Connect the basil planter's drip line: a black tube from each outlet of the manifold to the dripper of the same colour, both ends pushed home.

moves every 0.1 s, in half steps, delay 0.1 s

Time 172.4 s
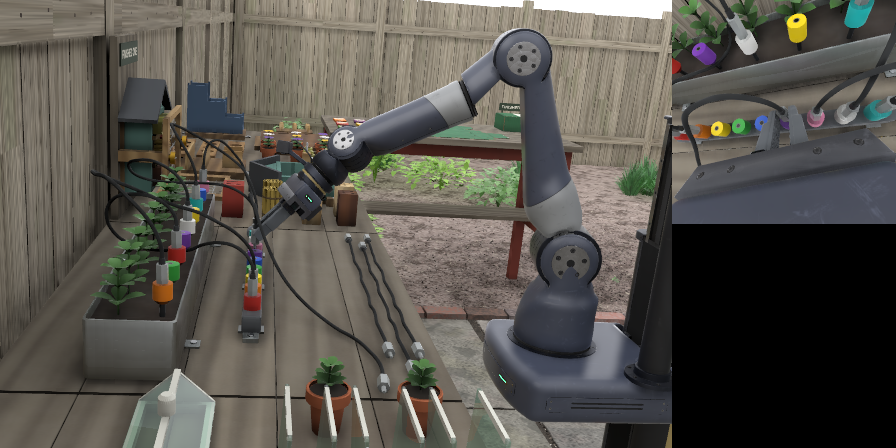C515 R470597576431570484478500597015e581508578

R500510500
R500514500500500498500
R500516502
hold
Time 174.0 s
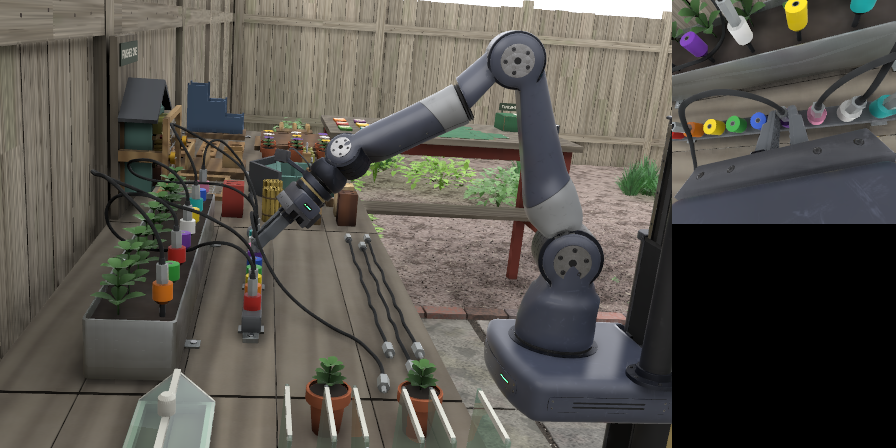C515 R470600576432571484477500597015e578509578

R498540502501500490500
R498528502501500494500
R498518502500500496500
R500508502500500498500
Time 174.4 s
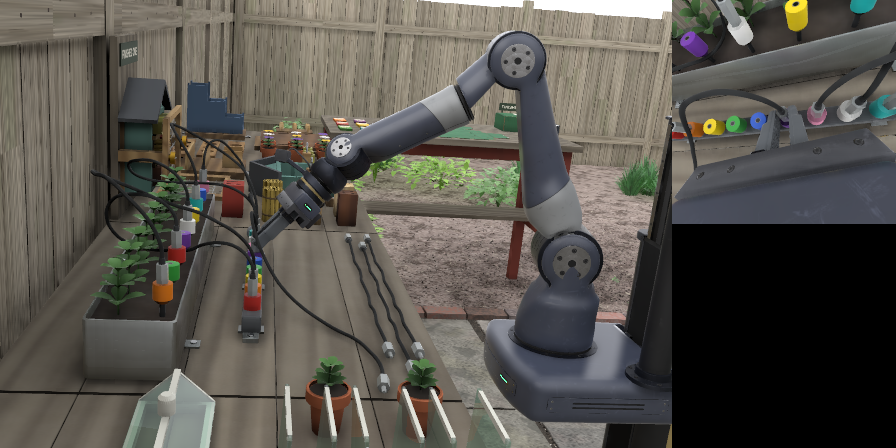C515 R471600576432571484477500597015e579509578

R500502502500500500500
R500498502
hold
hold
R500498502500500502514
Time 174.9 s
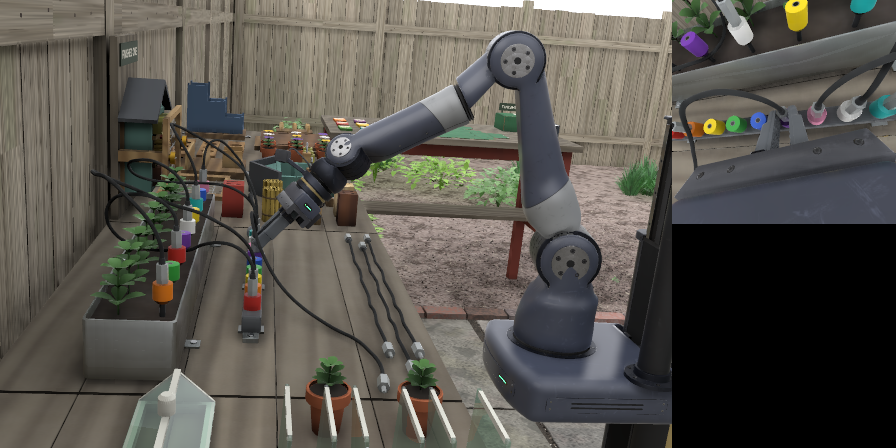C515 R471600576432571484477500597015e579508578

hold
R502500502500500502500
R506500503
R508498503
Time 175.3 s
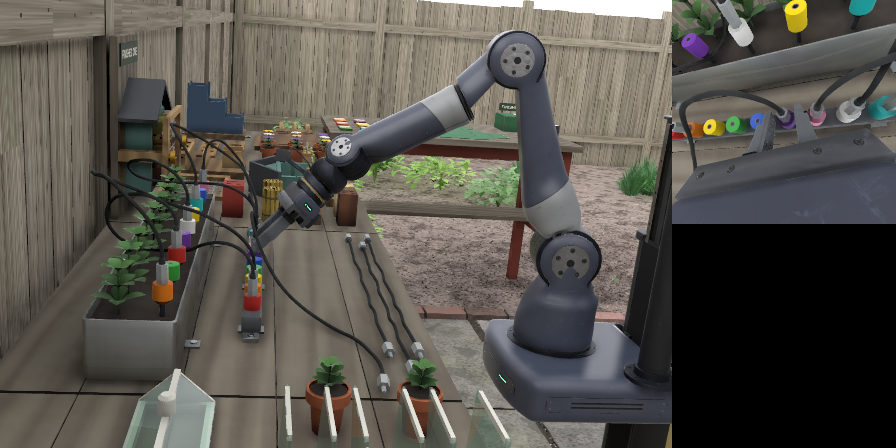C515 R470600576431570484477500597029e579508578

R512494503
R527486507
R543476508498502500500
R558466500495508493500
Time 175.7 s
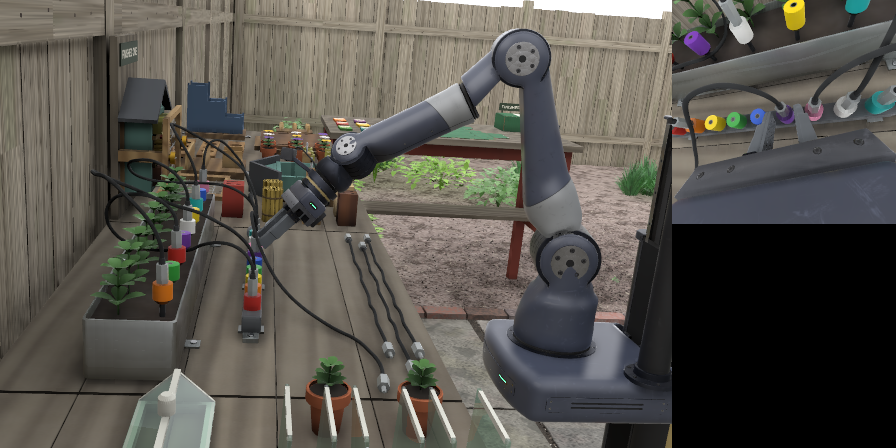C515 R475598578431570484477500597029e586506578

R568464485489514487500
R560472462484520478500
R548478442477528472500
R539482431473532467500
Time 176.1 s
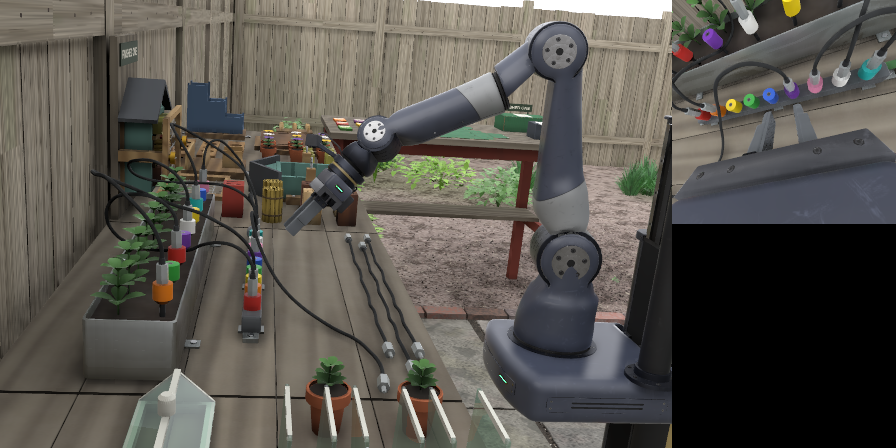C515 R487591573436575484487510599029e597503576

R537482429473534467500
R539484427473536465500
R539484425471536465500
R537486425471534467500
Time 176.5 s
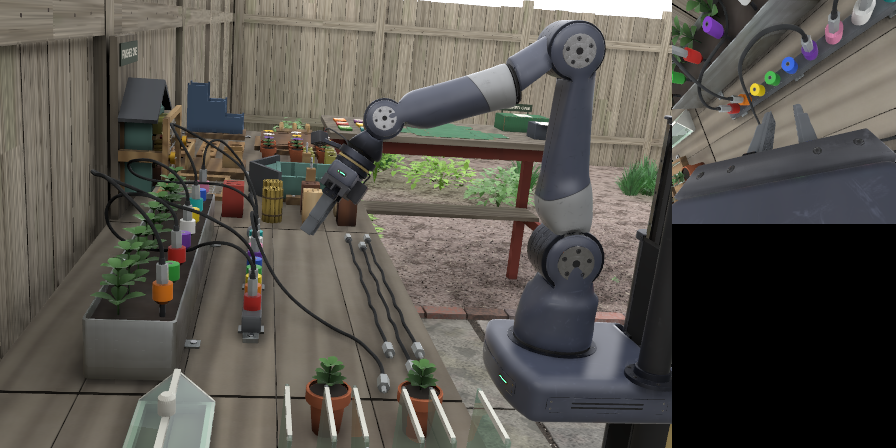C515 R495588558451585483517529594029e601503573

R537490425471534467500
R539494427471534467500
R537496427469534467500
R537502427471534467500
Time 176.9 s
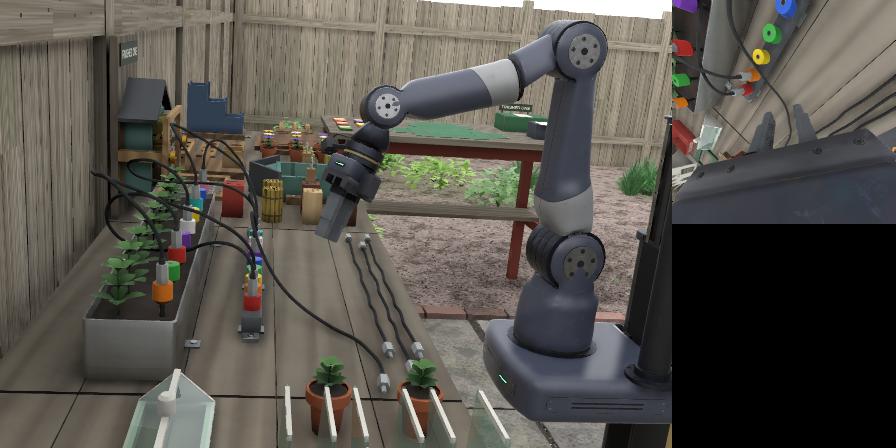C515 R504585539469591473552540575029e600503571

R537506425471534467500
R537510427471534467500
R537512429471534467500
R537516427471534467500
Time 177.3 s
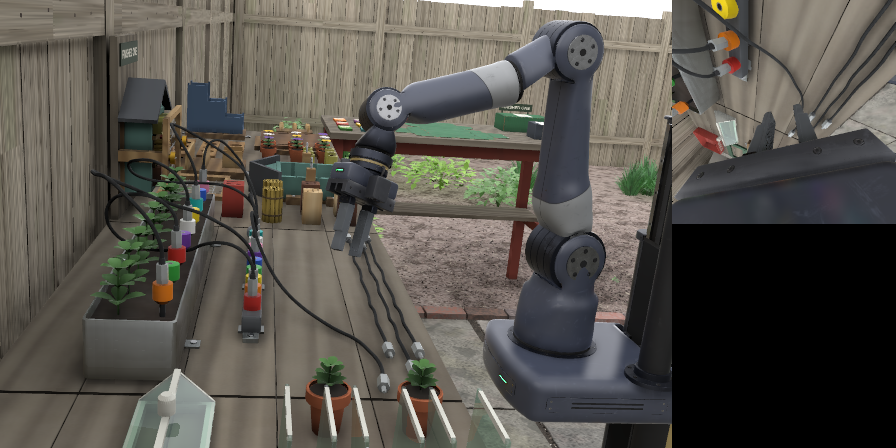C515 R512587523483590460579537549029e598503569

R535520429471532469500
R535524429471534467500
R533522431471534467500
R533524431471534469500
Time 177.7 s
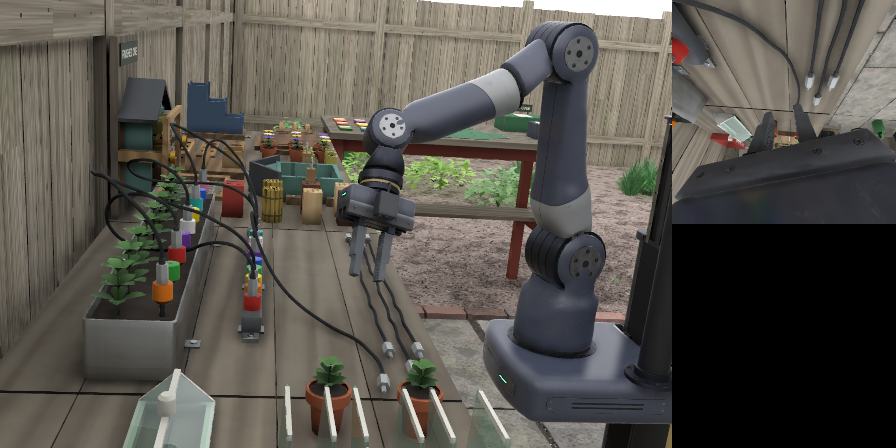C515 R519591508491584446594525523029e595504567

R533526431473532469500
R527534434476526474500
R516542443484520482500
R508540463491512491500
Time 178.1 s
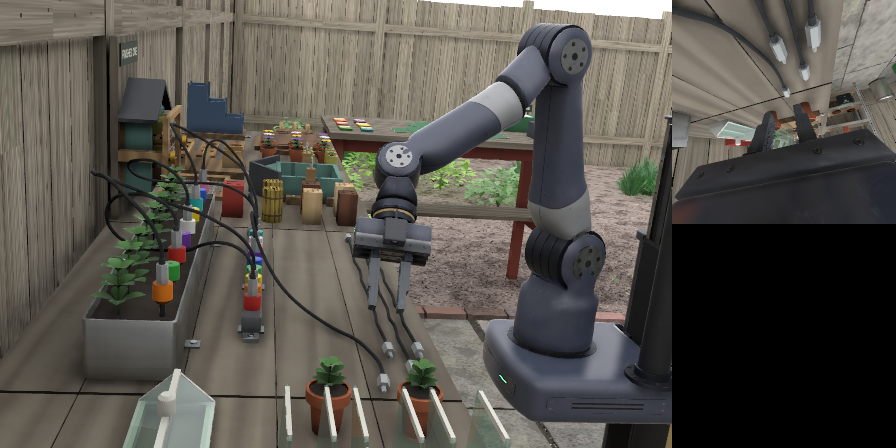C515 R526599492494573431600503494029e589506562

R504530480
R501516492498500500500
hold
hold
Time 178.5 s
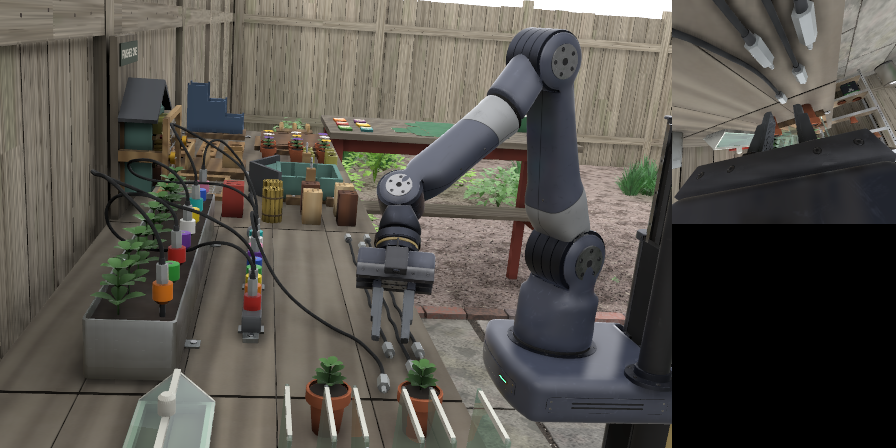C515 R526605487493571430600500491029e586507559

hold
hold
R499508490500498500500
R496520478500496500500
R495530467500494500500
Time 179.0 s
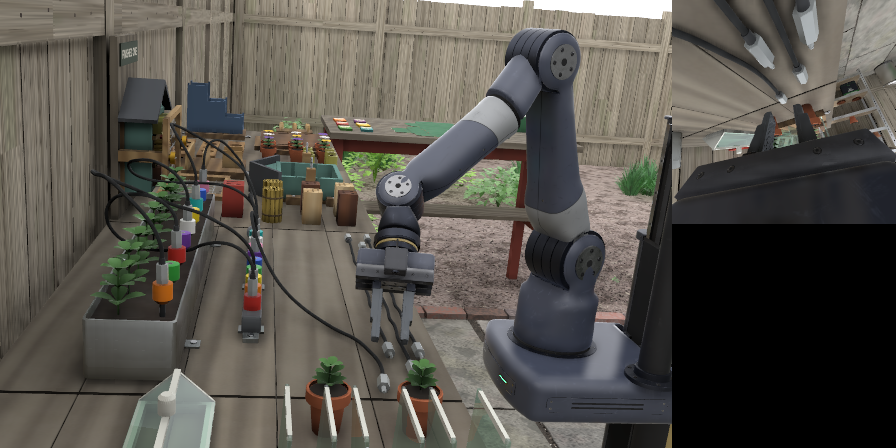C515 R526605486494571430600500491029e586507559

R493532465
R495532471500496500500
R498528482
R499520490
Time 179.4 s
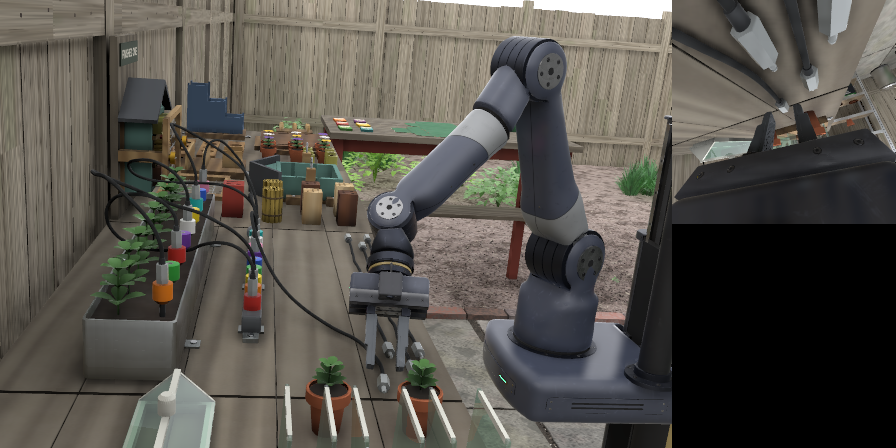C515 R525613479496571430600500495029e579511553

R500514496
R500506500
R502502502
hold
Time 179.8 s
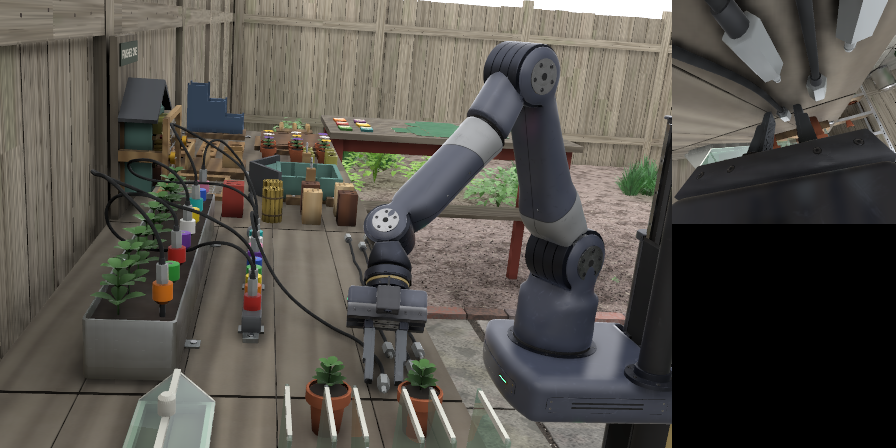C515 R525616477497571429600500495029e576513551

R502502502500500500471
hold
R502502502500500498500
hold
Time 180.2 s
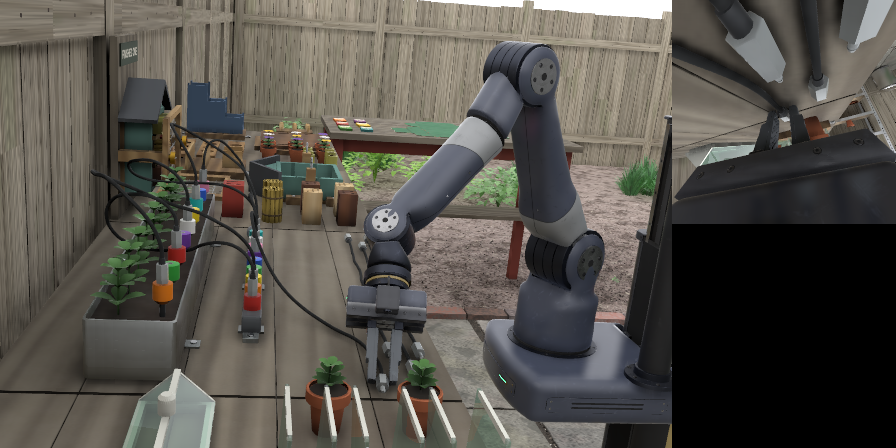C515 R524616477496571429600501495016e576513551

hold
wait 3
R505482513
R505458527
R500434538502496502500
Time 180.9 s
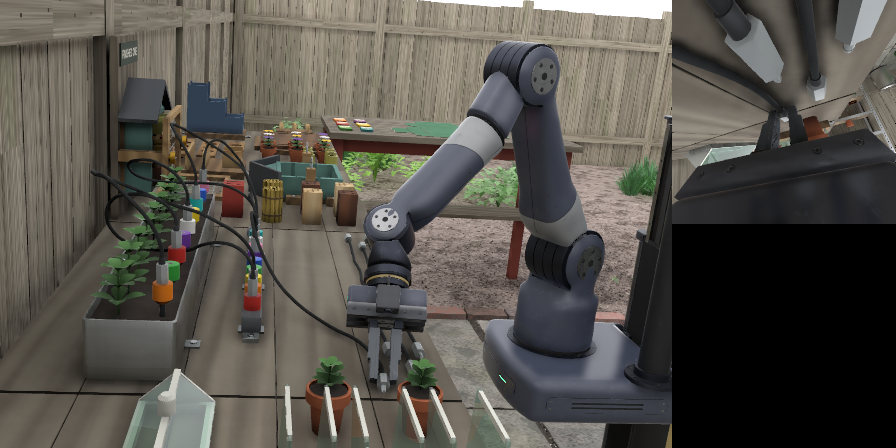C515 R525614479497571429600500495015e579511553

R498422546505492507500
R489414549513486513500
R481412550520480520500
R473418548526472527500
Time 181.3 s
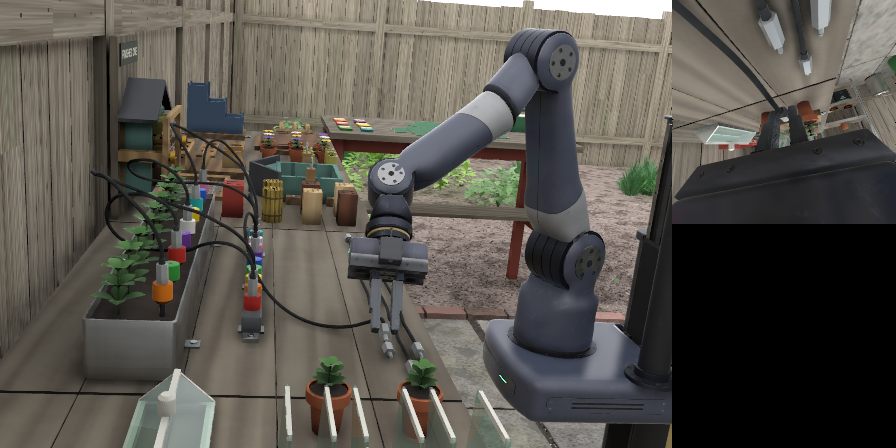C515 R523596489497575434600507503015e589506562

R468424543529468531500
R466430539529468533500
R466428539531468533500
R466430541531468533500
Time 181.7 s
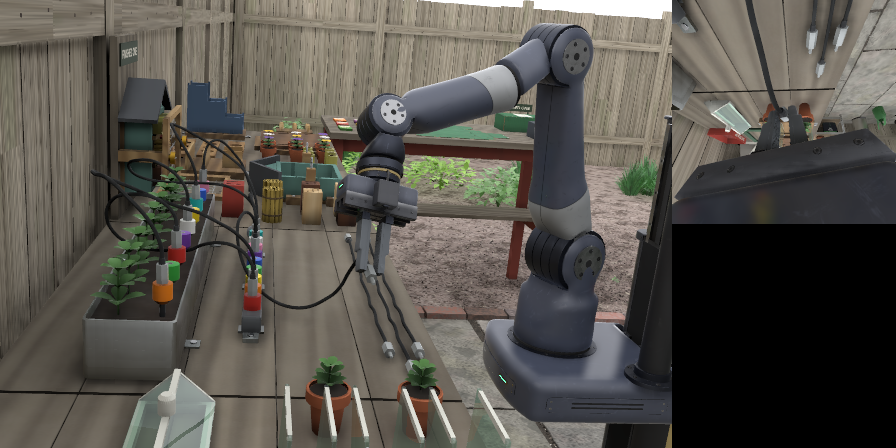C515 R516580498492586450592526530015e594504564

R464430541529466533500
R460432540529466533500
R456434542531468533500
R449440545531468533500
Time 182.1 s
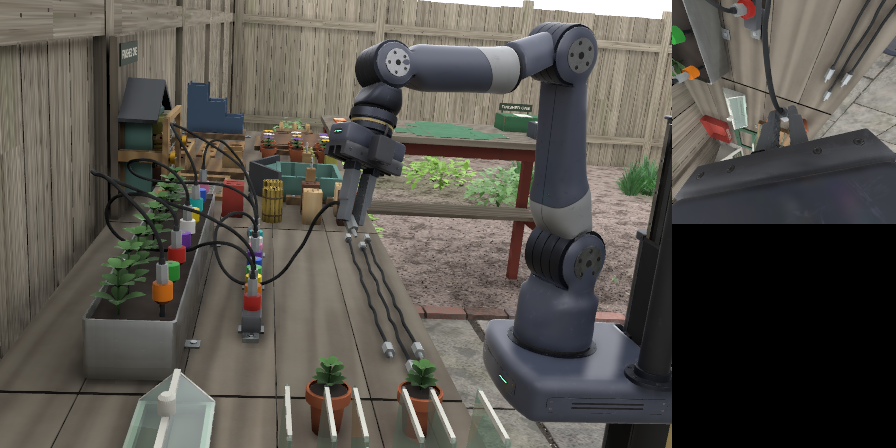C515 R507564506480592468572536559015e594504565

R441446548529468533500
R433454550529468531500
R426458553529466533500
R416468558529468533500
